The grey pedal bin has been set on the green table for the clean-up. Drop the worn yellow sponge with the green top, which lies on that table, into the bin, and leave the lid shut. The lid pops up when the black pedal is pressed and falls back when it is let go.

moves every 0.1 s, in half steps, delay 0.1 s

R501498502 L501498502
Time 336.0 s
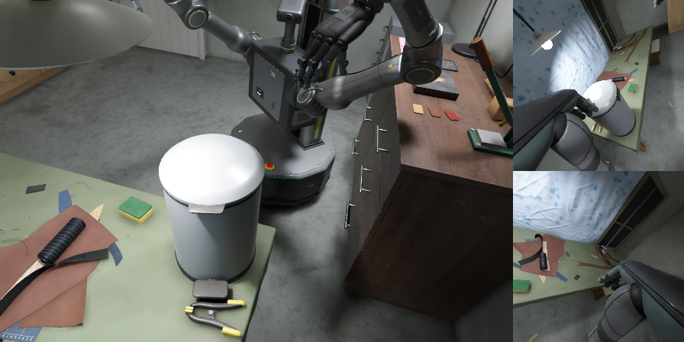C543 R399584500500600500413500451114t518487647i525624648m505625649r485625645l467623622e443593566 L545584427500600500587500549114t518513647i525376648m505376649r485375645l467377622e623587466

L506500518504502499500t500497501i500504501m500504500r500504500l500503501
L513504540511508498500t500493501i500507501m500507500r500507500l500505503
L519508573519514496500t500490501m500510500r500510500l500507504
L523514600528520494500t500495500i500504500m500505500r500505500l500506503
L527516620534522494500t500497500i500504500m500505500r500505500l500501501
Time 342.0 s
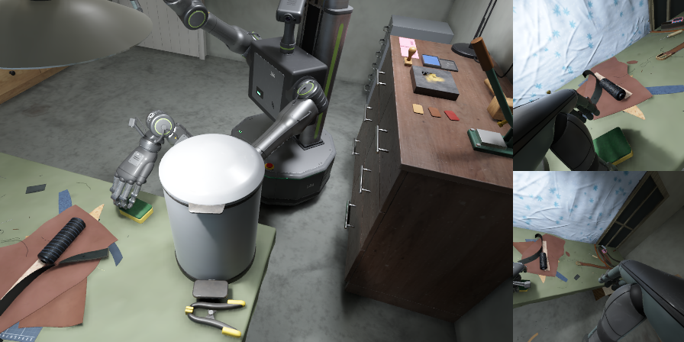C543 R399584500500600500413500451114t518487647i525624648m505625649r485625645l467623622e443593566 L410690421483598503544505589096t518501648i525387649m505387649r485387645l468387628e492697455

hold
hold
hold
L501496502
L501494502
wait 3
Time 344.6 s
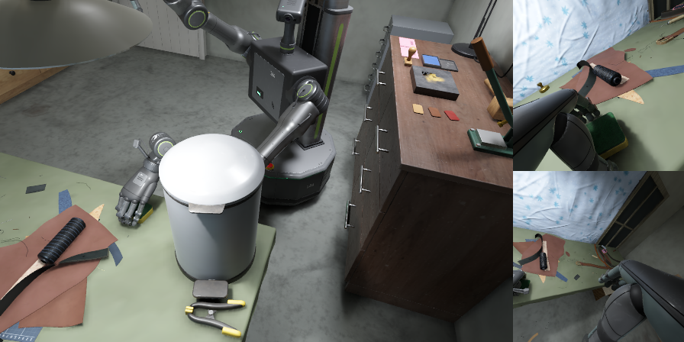C543 R399584500500600500413500451114t518487647i525624648m505625649r485625645l467623622e443592566 L409709420483599503545505589086t519493649i525386649m505392649r485391645l465387628e497709459

Lt502490501i502495499m499503501r499506500l499499500
Lt501491501i501495499m500503501r500505500
Lt501494500i500495499m500504501r500505500
Li500495498m500504500r500505500l499498499
Li500495498m500504500r500504500l499498499
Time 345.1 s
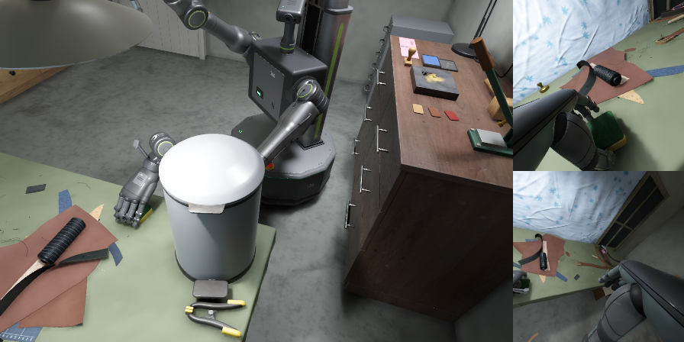C543 R399584500500600500413500451114t518487647i525624648m505625649r485625645l467623622e443592566 L409709420483599503545505589076t521481650i527378648m504397650r483400645l464388628e497709459

Lt500498500i501495499m500505500r500504500
Li501495498r501504500
Li500495498m500504500r501504500l500498499
Li500495498m500504500r501504500
Lt500498499i500495498m500504500r500504500
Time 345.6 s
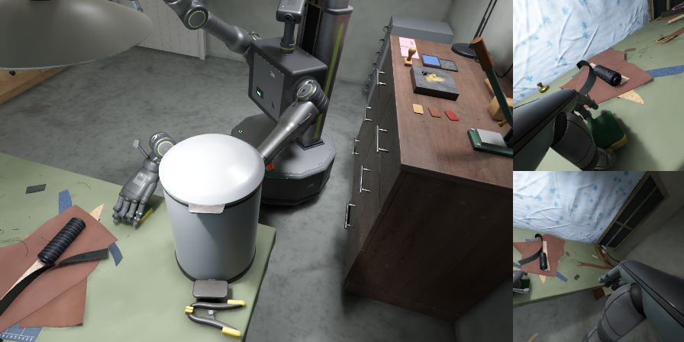C543 R399584500500600500413500451114t518487647i525624648m505625649r485625645l467623622e443592566 L409709420483599503545505589076t521480650i528370645m504402651r484404645l464389628e497709459

Li500495498m500504500r500504500l499498499
Li500495498m500504500r500504500
Lt500497500i501495498m500504500r500504500l499498499
Lt500496500i501495498m500504500r501504500l499498499
Li501495498m501504500r501504500l499498499
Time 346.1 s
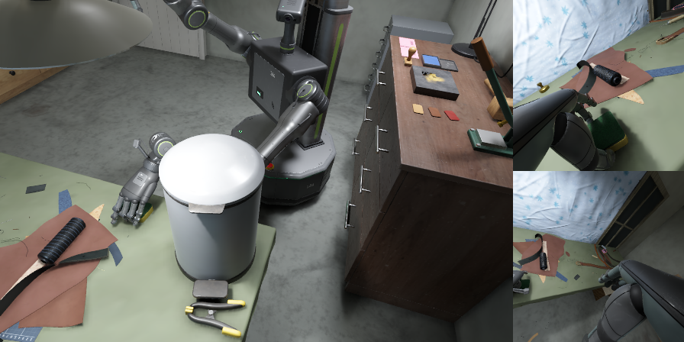C543 R399584500500600500413500451114t518487647i525624648m505625649r485625645l467623622e443592566 L409709420483599503545505589078t521480649i528362642m504407651r484409645l465391629e497709459

Li500496498m501505500r501504500l499498499
Lr500504500l500498499
Li500498499m500505499r500504500l500498499
Lm500505499r500504500l500498499
Li500498499m500505499r501504499l499498500
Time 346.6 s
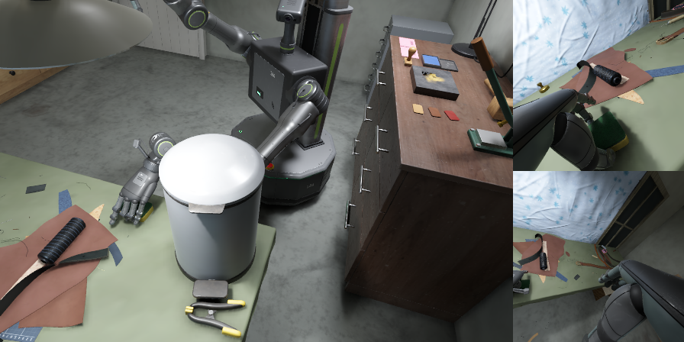C543 R399584500500600500413500451114t518487647i525624648m505625649r485625645l467623622e443592566 L409709420483599503545505589079t522480649i529355639m504411651r484413646l466395630e497709459

L499486498i500498498r501505499l499498500
L498472493499502498500m500505499
L497448487497502495500l500498499
L496428481496502493500i500498498m500505499r500504500l500498499
L496402472492504490500i500498498l500498499
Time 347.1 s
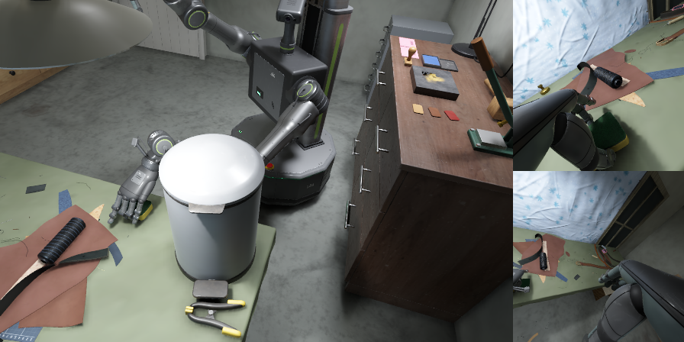C543 R399584500500600500413500451114t518487647i525624648m505625649r485625645l467623622e443592566 L409704418485599502546505589076t522480649i529357640m504414650r485416645l466395630e494703457

L495382468491506487500m500504499r500504500l499498500
L498370465491506487500i500498499m500504499r501504499l499498500
L499364463491506487500
L501366461491506487500m501504499l500498499
L501364461489506487500i500498499m501504499l500498499
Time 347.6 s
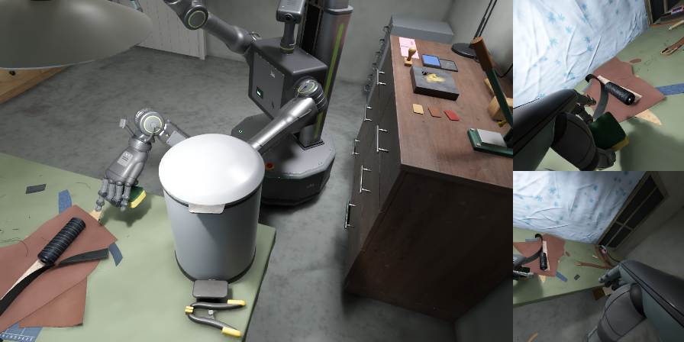C543 R399584500500600500413500451114t518487647i525624648m505625649r485625645l467623622e443593566 L409679410494600497550505586076t522481649i529357640m504416650r485418645l466395631e487678452

L504366460488506489500i500498498l500498499
L507366461488506489500m500504499l499498500
L512368458488508491500m500504499l499498500
L517370457488508491500i501498499m500504499
L523372454487510493500i501498499m500504499l500498499
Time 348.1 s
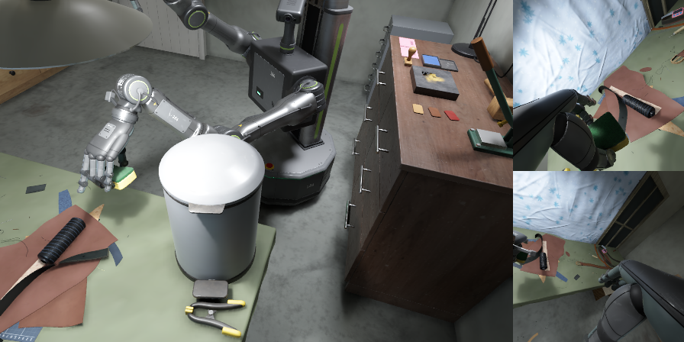C543 R399584500500600500413500451114t518487647i525624648m505625649r485625645l467623622e443593566 L410653401503599490555507584075t523481649i528359641m505417650r485418645l466395630e483656451

L532374452487510495500m500504499l500498499
L540378446486512497500i500498499m500504499l499498500
L549384442486514497500i500498499l499498500
L556392437488516499500
L565400434487516501500i500498498l500498499
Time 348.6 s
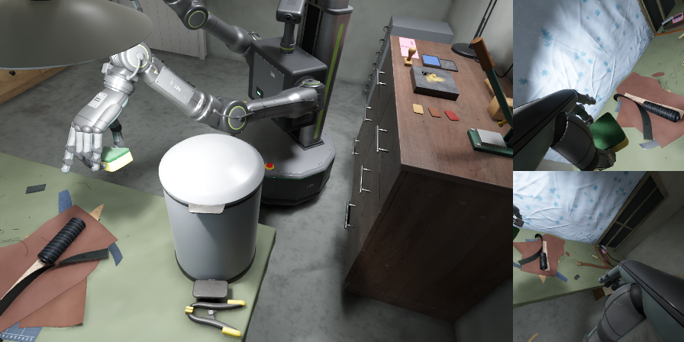C543 R399584500500600500413500451114t518487647i525624648m505625649r485625645l467623622e443592566 L417626389507598482562510578076t523481649i529356639m504418650r485419645l466395631e486629451

L573410427487518503500l500498499
L580420423489518503500l500498500
L586432418488520505500i500498498l499498500
L592442417488520507500i500498498
L597456414487522509500i500498499l499498499
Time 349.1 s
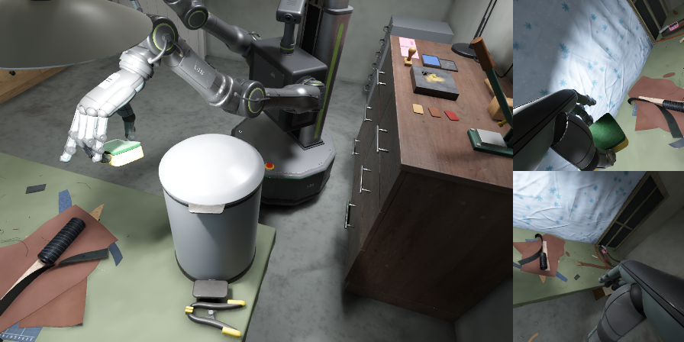C543 R399584500500600500413500451114t518487647i525624648m505625649r485625645l467623622e443593566 L435605370502596472573518566074t523481649i529359641m504418650r485419645l466395631e502611444

L602470411489522512500i500498499l500498499
L604484410489524512500l500498499
L606496412489524512500i500498499l500498500
L607510415489526512500i500498499l499498500
L606526419488526514500
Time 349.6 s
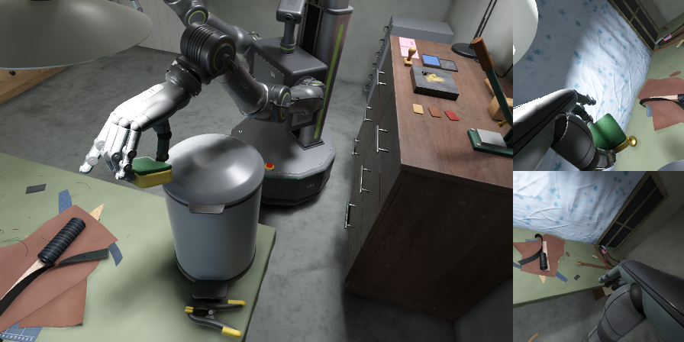C543 R399584500500600500413500451114t518487647i525624648m505625649r485625645l467623622e443593566 L457601350489593465582529550076t523481649i529357640m504418650r485419645l467397631e522611433

L605544423487526513500i500498498l499498499
L602558428487528513500l500498499
L597574437488530514500l500498500
L591586446488530514500i501498499
L584598459490530514500
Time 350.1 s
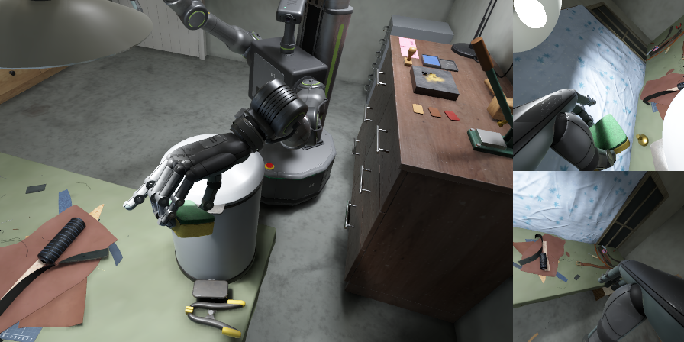C543 R399584500500600500413500451114t518487647i525624648m505625649r485625645l467623622e443593566 L476611334474588461587539530075t523481649i529359641m504418650r485419645l467398631e539621423

L575606469490530514500l499498499
L566608483493530513500i500498498
L559608496493530513500
L551604508493530511500l500498499
L547600520493530511500i500498498
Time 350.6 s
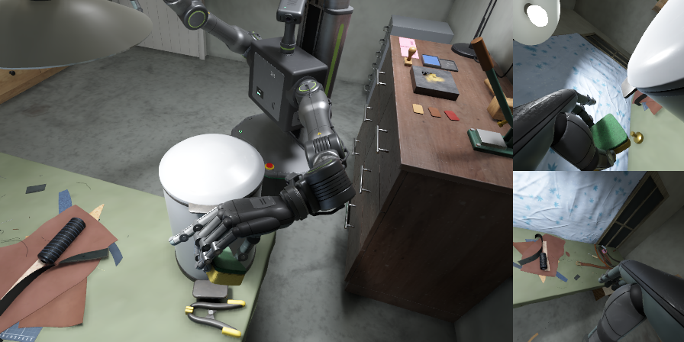C543 R399584500500600500413500451114t518487647i525624648m505625649r485625645l467623622e443593566 L493636327455581462586550504075t523481649i529359641m504418650r485419645l466395630e563643416

L540592528494530509500i500498499l500500499
L534584537496530509500l500502500
L527572540496528507500i500498499l500503501
L520556538497524505500i500498499l501504501
L511536529497518503500i500498499
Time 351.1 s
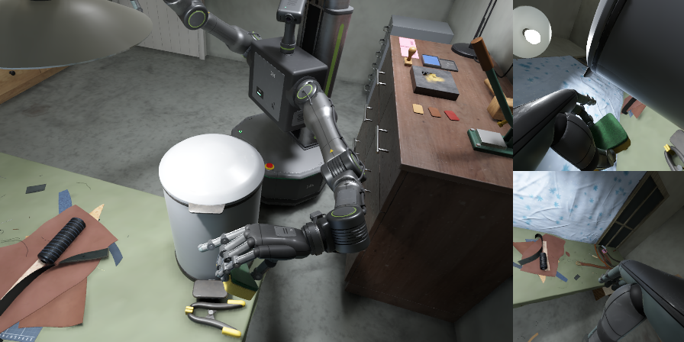C543 R399584500500600500413500451114t518487647i525624648m505625649r485625645l467623622e443593566 L500654333442575469581556483075t523481649i529358640m504418650r485419645l466396630e577655416

L505520520l500501500
Li500498498l500501500
hold
L499498504
Li500498499l500501500
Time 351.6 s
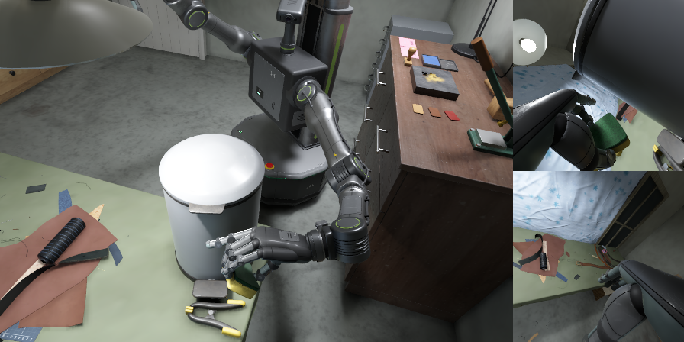C543 R399584500500600500413500451114t518487647i525624648m505625649r485625645l467623622e443593566 L501658336439574472580556477075t523481649i529358640m504418650r485419645l467399630e578657417

hold
hold
Li500498499
Li500498498
hold
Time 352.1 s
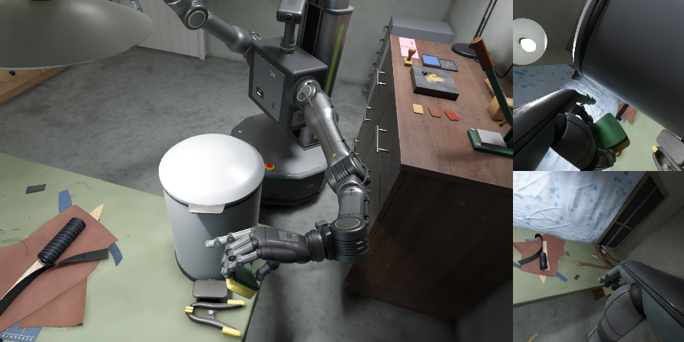C543 R399584500500600500413500451114t518487647i525624648m505625649r485625645l467623622e443593566 L501658336440575472580556477076t523481649i529356639m504418650r485419645l467400630e578657417

hold
Li501498499
hold
hold
Li500498498
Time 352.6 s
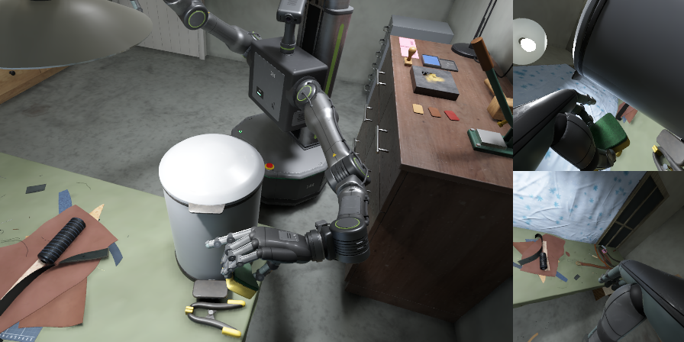C543 R399584500500600500413500451114t518487647i525624648m505625649r485625645l467623622e443593566 L501658336440575472580556477076t523481649i530356639m504418650r485419645l467400630e578657417

hold
hold
Li500498498
Li500498499
L501496504
Li500498499
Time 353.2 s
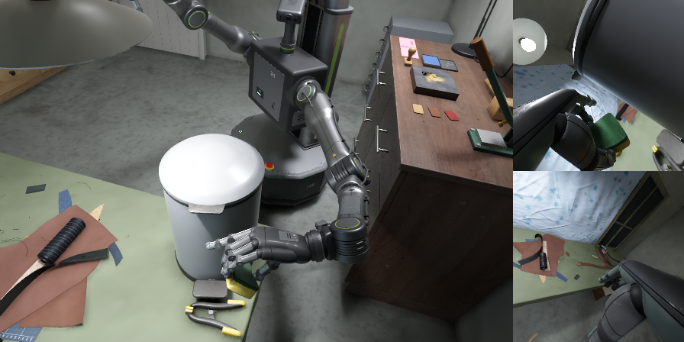C543 R399584500500600500413500451114t518487647i525624648m505625649r485625645l467623622e443593566 L501658336440575472580556477074t523481649i529360641m504418650r485419645l467400630e578657417

Li500498499
L501496504i500498499
hold
Li500498498
Lt499495499i500498498
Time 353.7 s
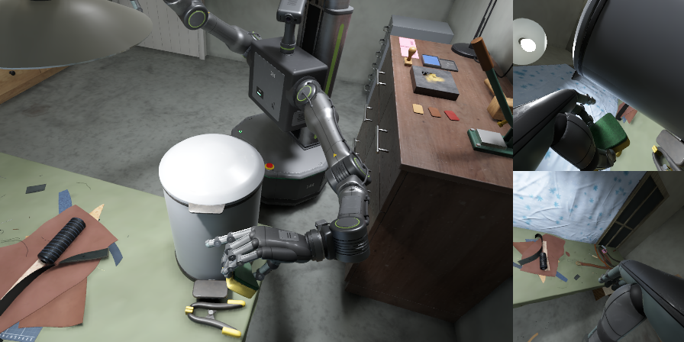C543 R399584500500600500413500451114t518487647i525624648m505625649r485625645l467623622e443593566 L501658336440575472580556478076t523481649i529356639m504418650r485419645l467400630e578657417

hold
Li500497498
Lt499494499i500497498
hold
hold
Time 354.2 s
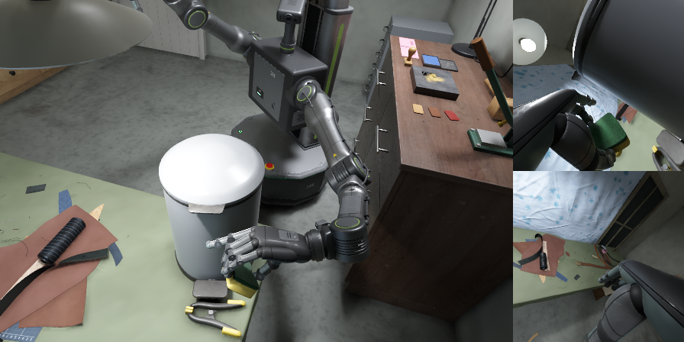C543 R399584500500600500413500451114t518487647i525624648m505625649r485625645l467623622e443593566 L501658336440575472580556478074t523480649i529359641m504418650r485419645l467400630e578657417

Li501497498
hold
Li500497498
Li500497498
hold
Li500497498
Li500497499
hold
Lt498499499i499497498
Lt499495499i500498498
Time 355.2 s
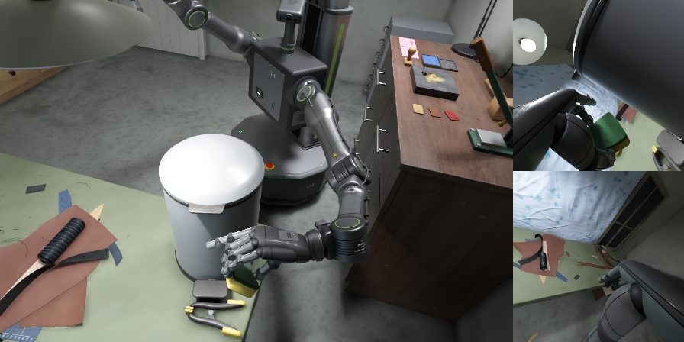C543 R399584500500600500413500451114t518487647i525624648m505625649r485625645l467623622e443593566 L501658336440575472580556477074t523480649i529358640m504418650r485419645l467400630e578657417

Lt499494500i501498498
Li501497498
Li501494497
Li501494496
hold
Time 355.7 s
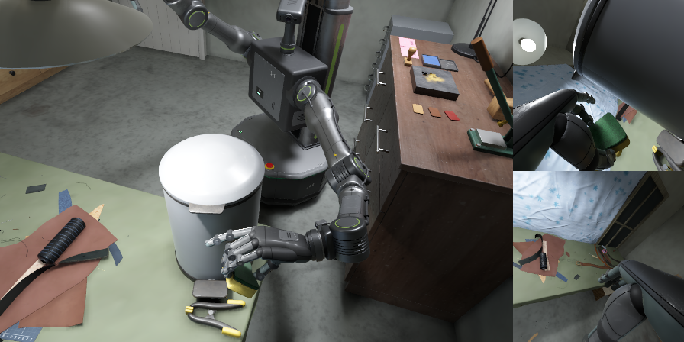C543 R399584500500600500413500451114t518487647i525624648m505625649r485625645l467623622e443593566 L501658336440575472580556477077t523480649i529353637m504418650r485419645l467400630e578657417

Li500498498
Li500495496
Li500494496
Li501495496
Li501495496
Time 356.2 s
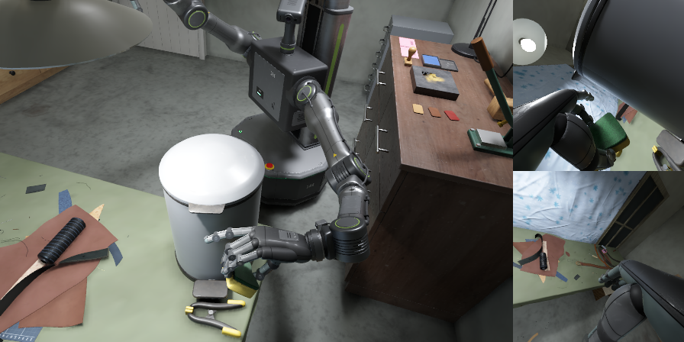C543 R399584500500600500413500451114t518487647i525624648m505625649r485625645l467623622e443593566 L501658336440575472580556477081t523480649i530345631m504418650r485419645l467400630e578657417

hold
Li500495495
Li500495496
Li500495495
Li501495495
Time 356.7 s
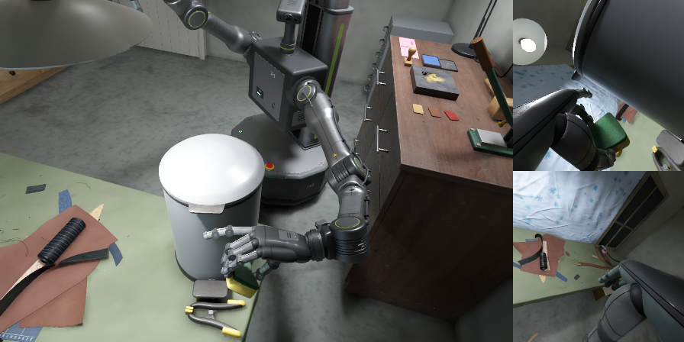C543 R399584500500600500413500451114t518487647i525624648m505625649r485625645l467623622e443593566 L501658336440575472580556477084t523480649i531339626m504418650r485419645l467400630e578657417

hold
Li501495495
Li500495495
hold
Li500498497
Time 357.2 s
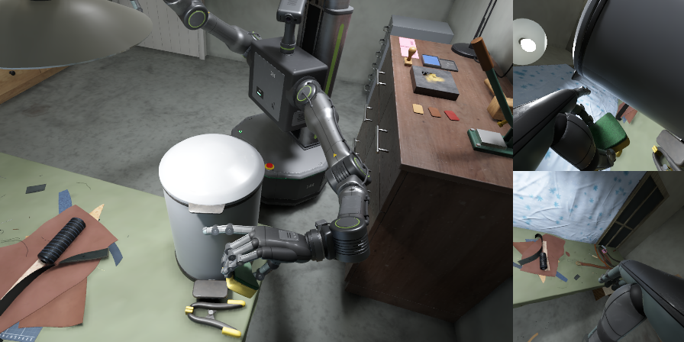C543 R399584500500600500413500451114t518487647i525624648m505625649r485625645l467623622e443593566 L501658336440575472580556477088t523480649i532331617m504418650r485419645l467400630e578657417

Li500499498
hold
L501496504
L502484511
L502470519
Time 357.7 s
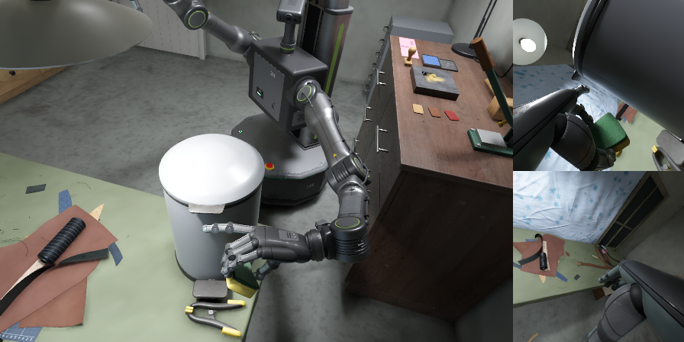C543 R399584500500600500413500451114t518487647i525624648m505625649r485625645l467623622e443593566 L501658337440575472580556477089t523480649i532330615m504418650r485419645l467400630e578657417

L501454523
L501444521
L501434515
L502426511
L502412511500502500500i500501501
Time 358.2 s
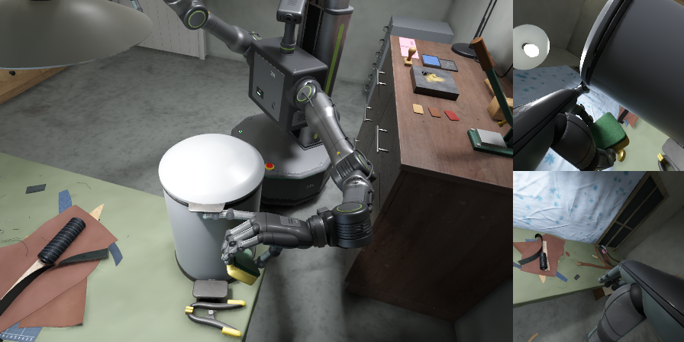C543 R399584500500600500413500451114t518487647i525624648m505625649r485625645l467623622e443593566 L501648340440575472580556477088t523480649i532330616m504418650r485419645l467400630e580652417

L500402516i500502502
L498392526500504498500i500502502
L495386538503506497500i499501502
L489386553503510495500i499501501
L486394567504512493500i499499499
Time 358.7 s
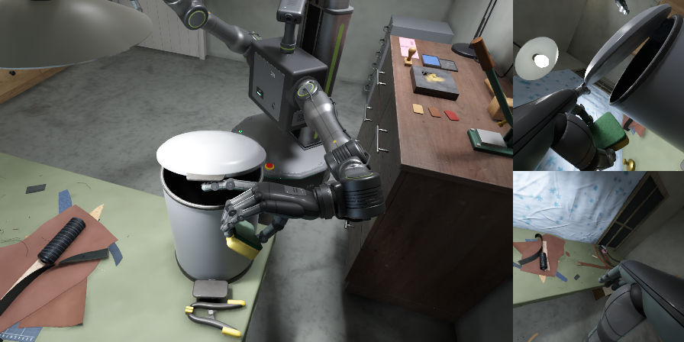C543 R399584500500600500413500451114t518487647i525624648m505625649r485625645l467623622e443593566 L501629344440575474580555476087t523480649i532333619m504418650r485419645l467400630e573642417

L478414583505518489500i500495495
L473432596506522485500i501495495
L464462605506526483500i502496495
L462488608509528481500i503499498
L456518605509530481500i503499498
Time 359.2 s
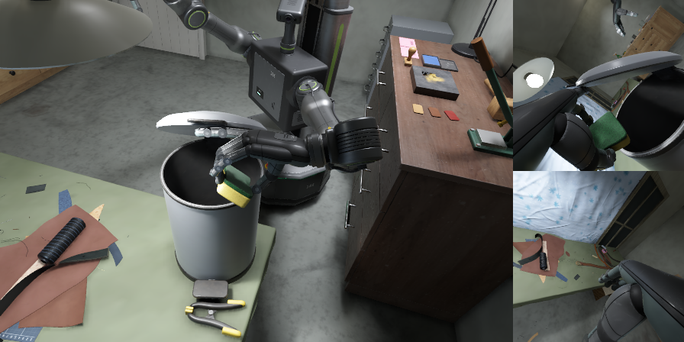C543 R399584500500600500413500451114t518487647i525624648m505625649r485625645l467623622e443593566 L496611362444581485581549467089t523480649i531329615m504418650r485419645l467400630e564632418

R501498502 L453540600511530482500i503500499
L457552584510528484500i502500500
L463554567508524485500i500501501
L472548549507520489500i498501502
L477540538506516491500i497501502
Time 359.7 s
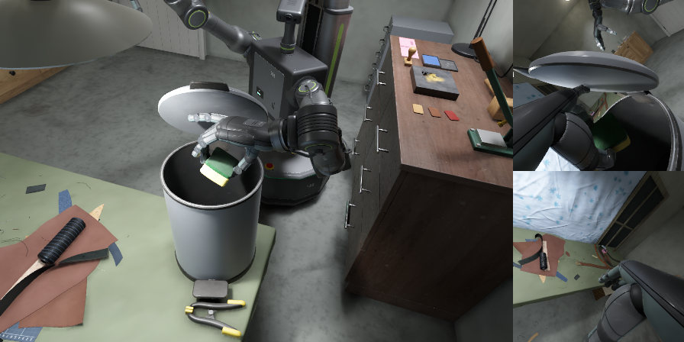C543 R399584500500600500413500451114t518487647i525624648m505625649r485625645l467623622e443592566 L486621383455589502578540453088t523480649i533330616m504418650r485419645l467400630e559641416

L486524523i498501502
Li500499499
L499500506500502500500i502497497
Li504499498
Li505499498
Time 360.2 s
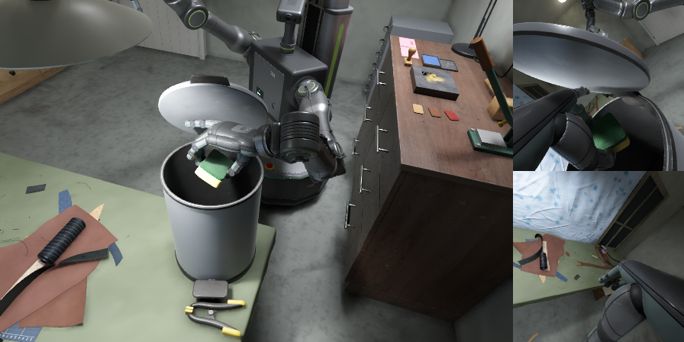C543 R399584500500600500413500451114t518487647i525624648m505625649r485625645l467623622e443592566 L483626387458591506577539449088t523480649i529331618m504418650r485419645l467400630e557643416

Li505499498
Li504497496
Li503496495
hold
Li499497497
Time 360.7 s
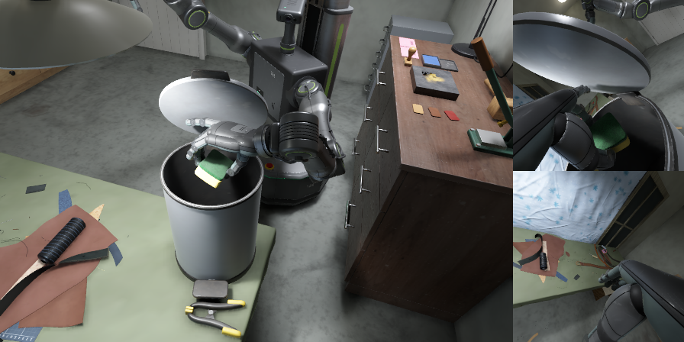C543 R399584500500600500413500451114t518487647i525624648m505625649r485625645l467623622e443592566 L483626387458591506577539449089t523480649i534329615m504418650r485419645l467400630e557643416

Li497499499
Lt496515500i495500500m501497499r500497500l502502501
Lt496509501i496501502
Lt496507500i498502502m500497499r500497500
L501498502t497504501i501502503m500496500r500496500l501500500
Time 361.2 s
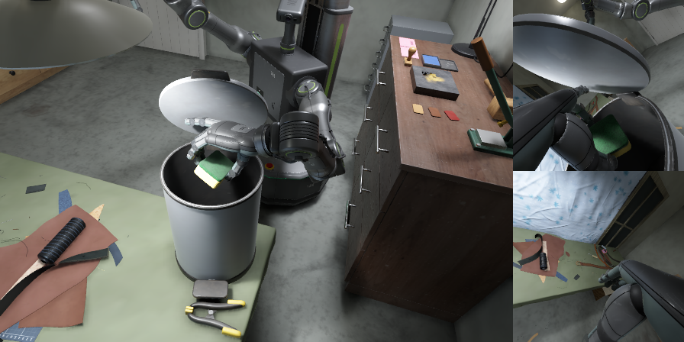C543 R399584500500600500413500451114t518487647i525624648m505625649r485625645l467623622e443592566 L483626387458591506577539449101t520491649i529329615m505415649r485416645l468402631e557643416

Lt498505500i505499498m500496500
Lt499506500i505499498m500496500r500496500
Lt499508499m500496500r500496500
Li505498498
Lt499507499i504498498
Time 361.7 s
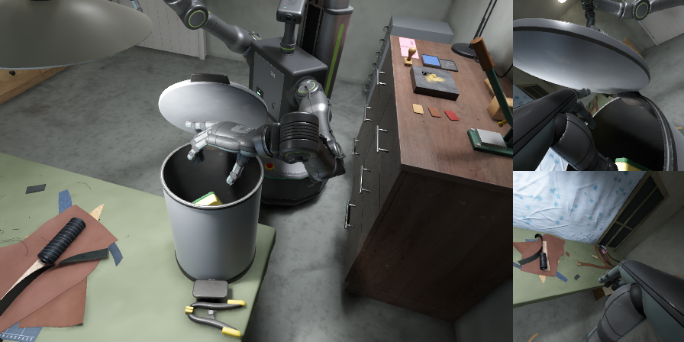C543 R399584500500600500413500451114t518487647i525624648m505625649r485625645l467623622e443592566 L483626387458591506577539449109t518498650i532332619m505410649r485411645l469401631e557643416

Lt499506499i503498498
Lt499505499i501498498
Lt499505499i499498498
Lt499505499i497498498
Lt500504499i496498498
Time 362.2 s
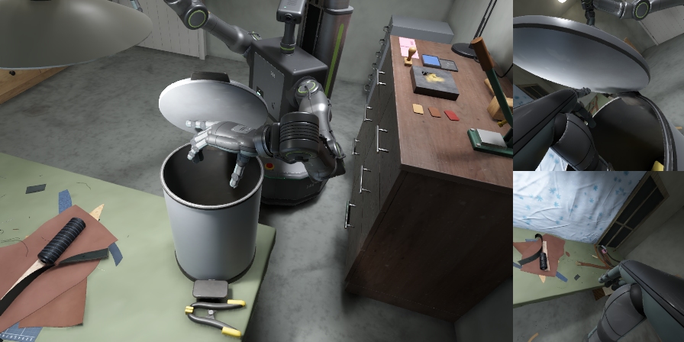C543 R399584500500600500413500451114t518487647i525624648m505625649r485625645l467623622e443592566 L483626387458591506577539449114t516509648i533331618m505408649r485409645l469401631e557643416

L505488497500498502500t500503499i497498498
L513474487497494505500i499498498
L526454469493488511500i502498498
L536438451492480515500i505498498
L545432433492474517500
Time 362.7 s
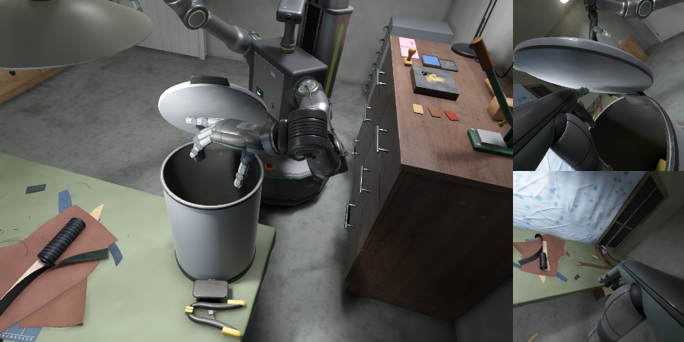C543 R399584500500600500413500451114t518487647i525624648m505625649r485625645l467623622e443592566 L486621383455589502577541452114t516513647i530329616m505408649r485409645l469401631e558641416

L548440419491472519500i503498498
L547456408489470518500i500498498
L544480402489470518500i499498498
L541506399489472518500i499498498
L536534402490474516500i499498498
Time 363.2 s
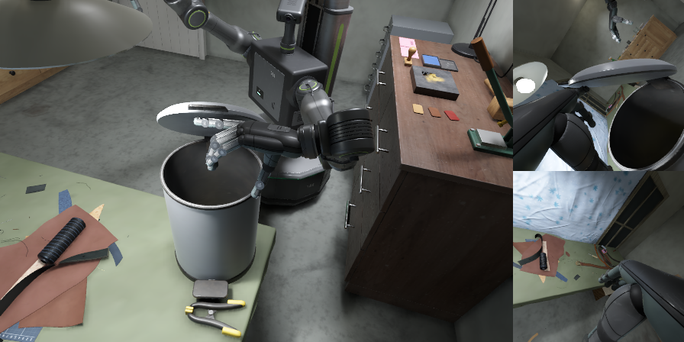C543 R399584500500600500413500451114t518487647i525624648m505625649r485625645l467623622e443592566 L495611363444582487580549466114t515513647i533327613m505408649r485409645l469401631e563632418

L528560410492476515500
L523582423493480511500
L517596436494484509500i500498498
L511604453495490505500
L508606467497494503500
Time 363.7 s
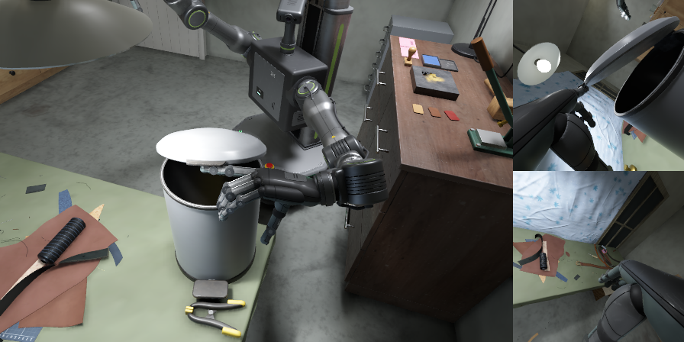C543 R399584500500600500413500451114t518487647i525624648m505625649r485625645l467623622e443592566 L500627344439575474579555475114t515513647i532326612m505408649r485409645l469401631e571639417

L505604481498496501500i501499499
L503598488i501501501
L501592494500498502500i501502502
L509574488500496500500
L525546473499488496500i499503503
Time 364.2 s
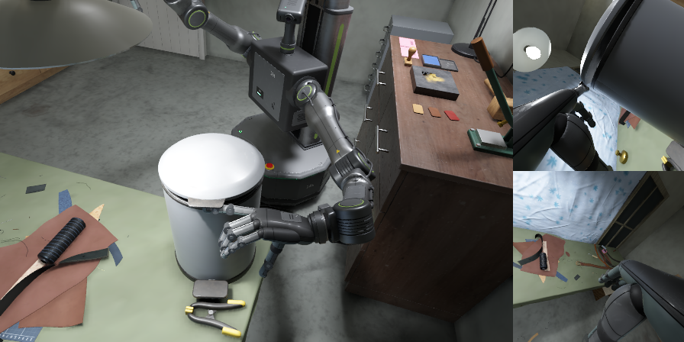C543 R399584500500600500413500451114t518487647i525624648m505625649r485625645l467623622e443592566 L501649340439574472580556477114t515513647i533327613m505408649r485409645l469401631e580653417

L544520455496480491500i498504505
L560508440495474488500i499503503
L563504435495470486500i500500501
L560506438495472488500i500499499
L551504449495476488500i500499499
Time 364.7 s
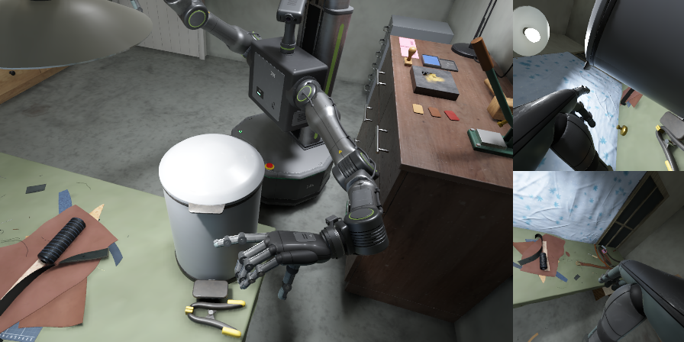C543 R399584500500600500413500451114t518487647i525624648m505625649r485625645l467623622e443592566 L513655326452578459587549491114t515513647i532329616m505408649r485409645l469401631e583652417

L540502460496480491500
L526500476498486493500
L513498489
hold
L501496502498498500500
